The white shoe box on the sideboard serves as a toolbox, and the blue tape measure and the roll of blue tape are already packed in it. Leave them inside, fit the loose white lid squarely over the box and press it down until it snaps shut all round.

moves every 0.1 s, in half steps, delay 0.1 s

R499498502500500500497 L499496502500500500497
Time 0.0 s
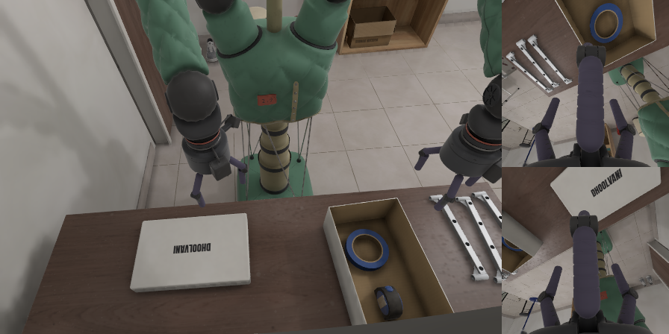C553 R473631338500600500400500495102e452526412 L593634334500600500400500495102e592534413

R492500500500498500500 L487500507
R481504496500492500490 L468504514500500500490
R463510492498486500500 L440510523498500500500
R445516487498478499488 L411516532498500499492
R428520482498474499500 L386520538496500499500
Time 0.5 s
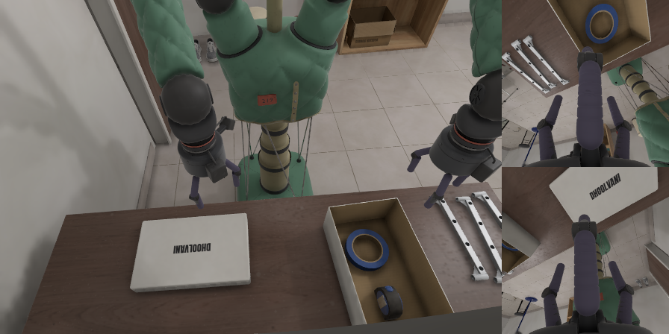C553 R470632337500600500400500490090e451527412 L587635336500600500400500495090e591533413

R419524479498468499490 L368522542496498499490
R414524476496466499500 L360522544494498501500
R413524474494464499488 L357522545494500501489
R413522472494462499500 L357520545494500499500
R413520472494460499487 L354520544494500499487
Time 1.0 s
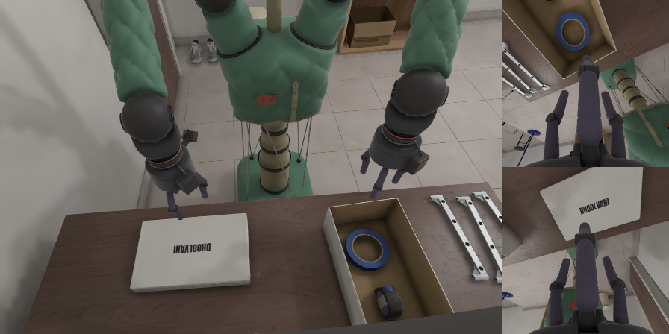C553 R454637332501600498405500468066e444531410 L561640343501600496400500494066e581528414

R412518470494458499500 L354518542492498500500
R412518470492458500485 L354518542490498500484
R414518467490456500500 L355518539490500500500
R415520465490454500482 L355518537490500500482
R417520463488452501500 L356520533488500501500
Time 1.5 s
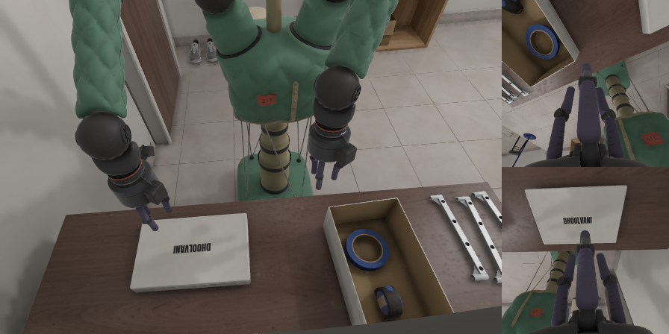C553 R437642326503600493418499442042e436538407 L532644351502600490400501494041e567526414

R419520462488452501479 L359520530486498501480
R425524463486450501500 L366522526486498501500
R431526463486450501477 L376526522486498501477
R438532464484450502500 L384532516484500500500
R444542462484452504500 L395538509482500500500
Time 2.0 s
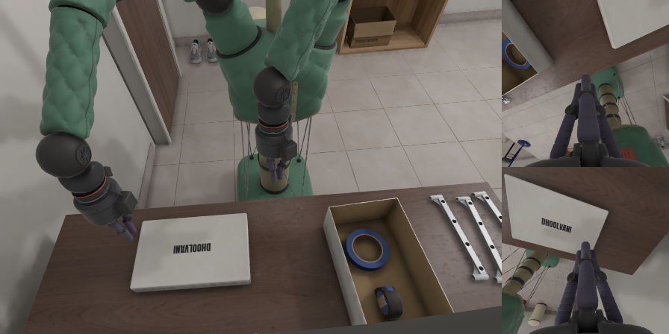C553 R421647318507599487442493419002e430547404 L504649356502598481400501492002e548528414

R452552462483452504500 L404550505482500500500
R460568462481452505500 L417562497480498501500
R468588462480454503500 L429582488477500499500
R478608462478456503500 L444602481477500499500e429594472
R488620466478462503500 L461614476477500499500e441602467
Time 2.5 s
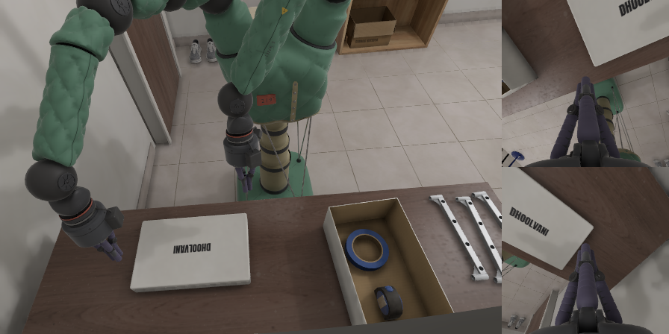C553 R412661309511597478471482406002e426561400 L486662355503595469400501492002e532537412

R497624470480470503500 L475618473480500501500
R503608479484480502500 L489604478482500500500
R507586486488488501500 L498582482486500501500
R506554492 L502552489
hold
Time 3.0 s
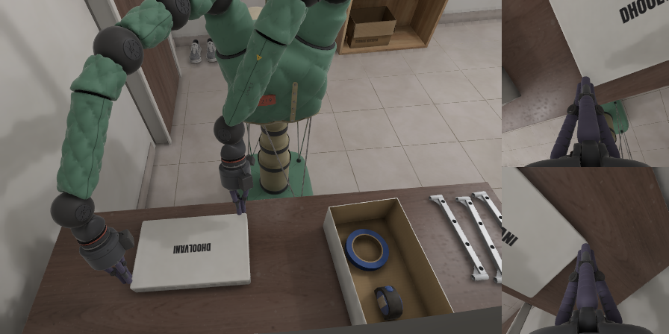C553 R411683304514594470488471405002e425581396 L482683350504590458400500492002e523556407

hold
R503500503
hold
hold
hold
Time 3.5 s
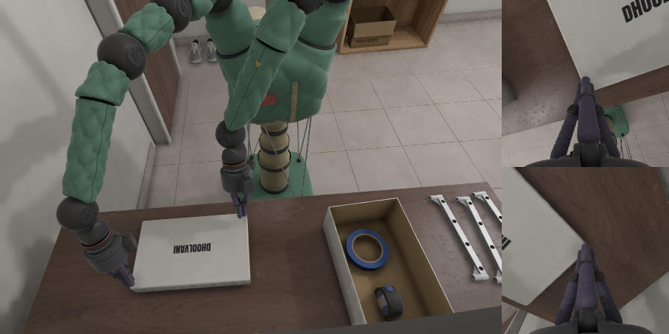C553 R411685303514594469489470405002e425585396 L482685349503590457400500492002e523560406

hold
hold
R503492505 L505496503
R506490507 L505494505
hold
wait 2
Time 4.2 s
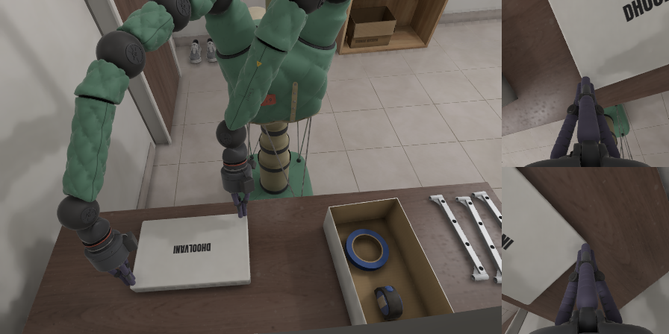C553 R412685304514594469489471405002e425584396 L482685350503590457400500492002e523559406

R500494502
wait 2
R502510501 L502510501
R502524501 L502524500
R502536501 L504536499
R501538506 L505538497
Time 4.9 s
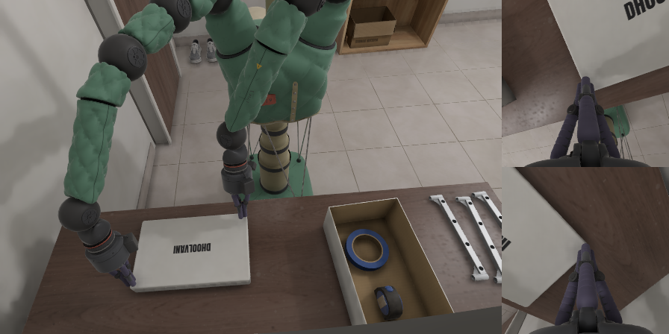C553 R411687304514594469489471405002e425586396 L482687349504590457400500492002e523561406

R496524519 L515526486
R491510539 L528512473
R485500567 L541502449
R485500590 L549502431
R491500605 L550502416
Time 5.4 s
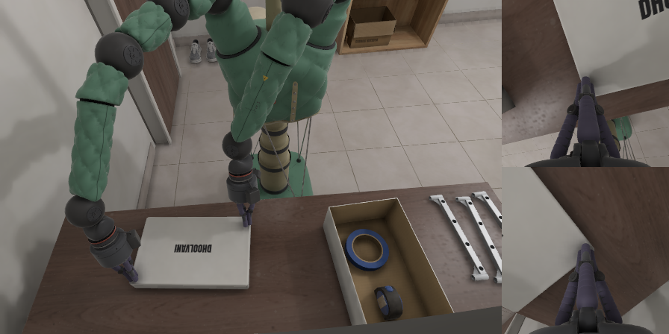C553 R409691310514594468488470405002e423585398 L486691344503590457400500492002e525566404

R499500614 L544502409
R510500617 L535500407
R518500617 L524500406
R528500615 L512500406
R537500612 L503500409
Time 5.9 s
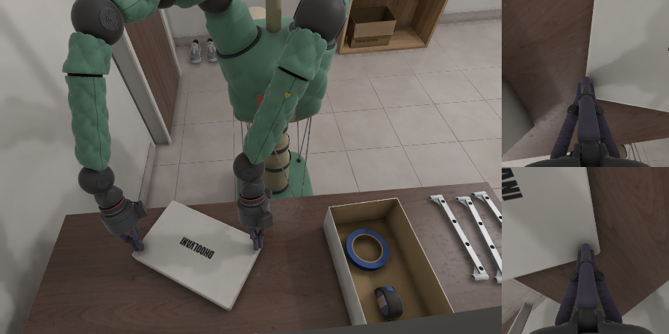C553 R410691331514594468488470405002e415570406 L493691326503590457400500491002e531571398

R546500606 L494500415
R551500599 L487500423
R547500583 L484500436
R540498564502498500510 L484498452498500500510
R528482540502498500506 L489484472498500500506
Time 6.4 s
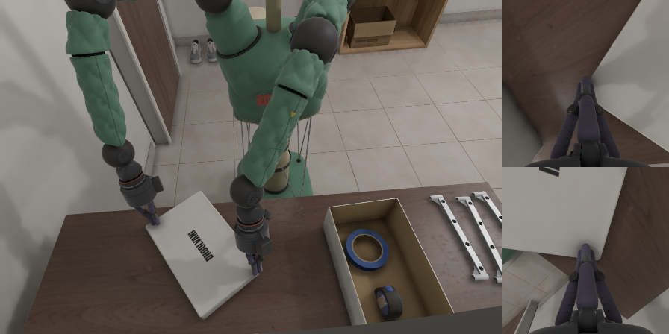C553 R418691350514594468489470405002e414559414 L491691310504590457400500491002e529583395

R517466519502498500511 L494466491498500500511
R508450492501496498500 L492450518499494502500
R505446470501494494508 L489444546501488504512
R508460447502490491500 L482460578504480507500
R510478430503488489500 L476478598505474511500
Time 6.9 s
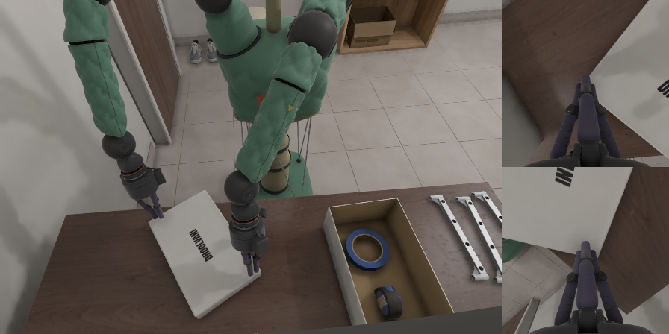C553 R420685350516594470490471405014e415553416 L489685311504590457401499488012e528580395

R511494419505486486500 L472494614505470513500
R510500415505484486500 L471502620508470515500
R510502413503484485500 L470504623508468515500
R512502413503484485500 L470506623508468515500
R511502417503484487500 L473506618507468513500e473462523
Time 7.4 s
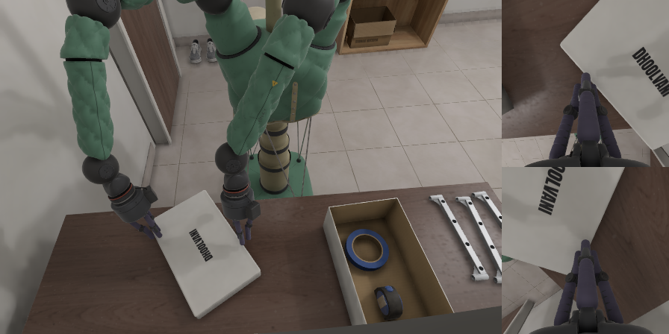C553 R422684334528593475498475403014e417561408 L483684333504592461406490468014e526567400

R510502423503486487500 L475506611507472513500e472472521
R508502438502488489500 L480504589507476511500
R508500455 L486502569504482507500
R506498474499496496500 L492498543
R503496489500498498500
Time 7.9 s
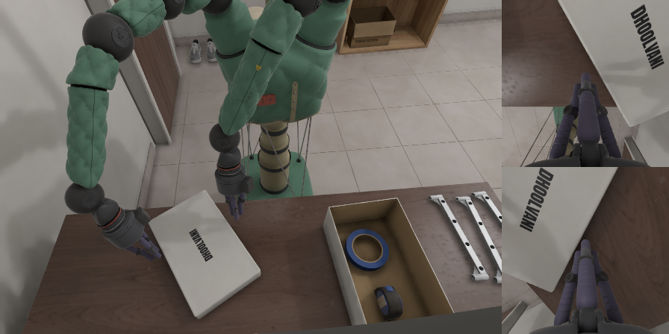C553 R423686320537591480504477403014e420576401 L478686351503594465414485452014e521560405

hold
R502496500
hold
hold
R507510496498500500500 L503512495
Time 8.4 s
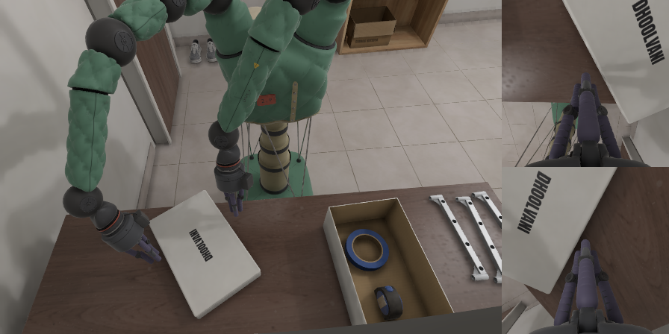C553 R423686319538591480505477403014e421578400 L478686353504594466414485451014e520560406

R512528489497500503500 L505528486500498500500
R516546480495500503500 L507548478
R519556475493500504500 L507558471
R522552478493502504500 L503554470500498502500
R524542488 L498542474
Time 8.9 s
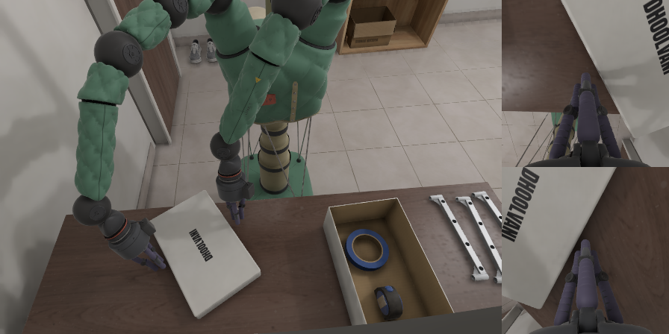C553 R426693316536591478505475403014e423585398 L479693349504594466415486450014e520566404

R522524499 L493526481
R520512505499500502500 L491512488
R514502509 L490502494
R510496508 L495494497
R508482506 L498480499498500500500
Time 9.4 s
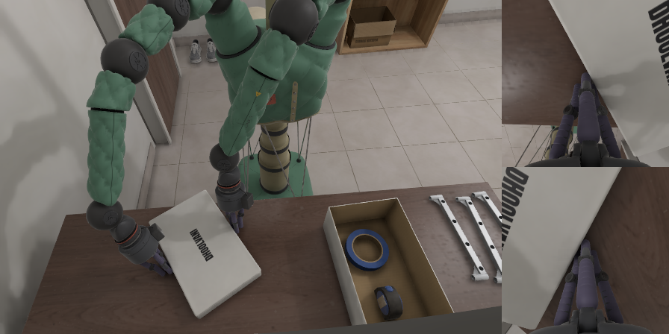C553 R429698315534591476505473404014e425588397 L477698345504594466415485449014e519574402

R508464506 L500462498
R514442505 L505440497
R522430505500502498500 L514426497498502500500
R534422504 L529418493498504500500
R544422504502504500500 L541418490
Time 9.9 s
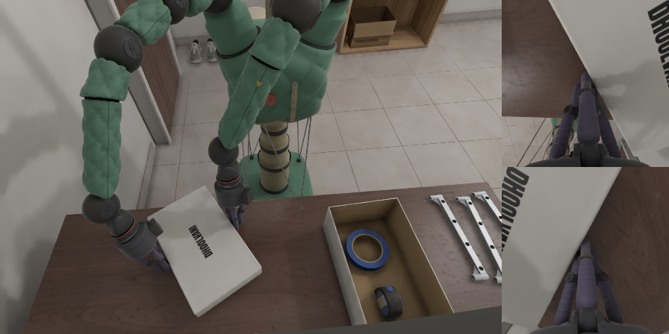C553 R430690315534591475504472404014e425581398 L478690345504594466415486450014e520568403

R546430503502504500500 L545428489500504502500
R542444502 L539442491500504502500
R530464505 L525462494
R517480504
hold
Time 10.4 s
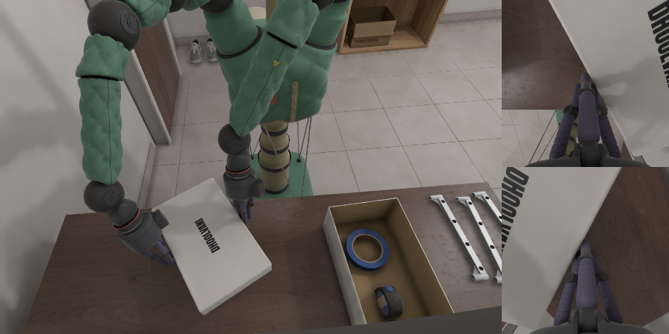C553 R436679314533591474502472404014e427569399 L485679343503594466414485452014e527557404

hold
hold
R518482506501502498500 L512478497498502500500
R530466505 L525462494498504500500
R548440503501504498500 L544436487498506500500
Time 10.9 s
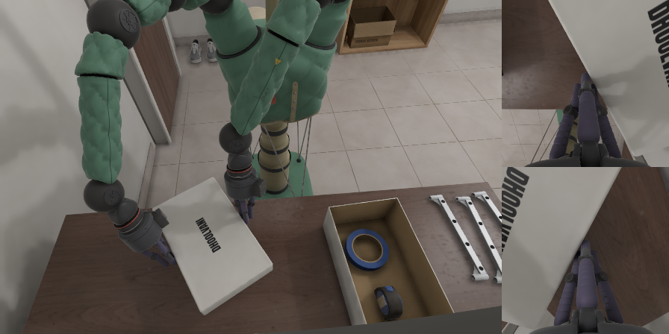C553 R437677314533591474501472404014e427568399 L486678343503594466413486452014e528556404

R564422501502506500500 L564418484500508500500
R584416500502508500500 L587412477500510502500
R602420498502510500500 L605416473500512502500
R617436498502512500500 L622432468500514502500
R627450496502514500500 L632448466499514502500
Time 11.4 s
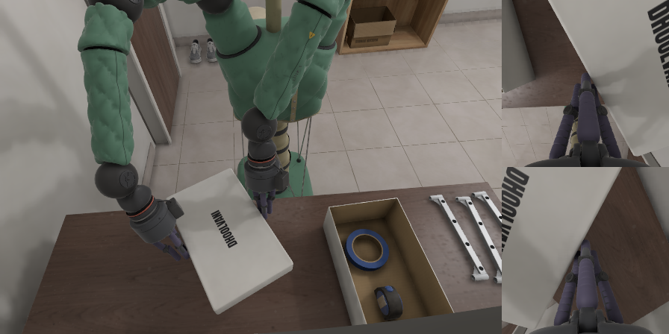C553 R451664313532591472496472404014e433556400 L501664339501594466411486457014e540544405

R633464497502514500500 L638462465499516502500
R635472496502516500500 L639472464499516502500
R637478498502516500500 L641478464500516502500
R639484497502516500500 L643484463500516502500
R639490497502514500500e577496477 L643488463500516502500
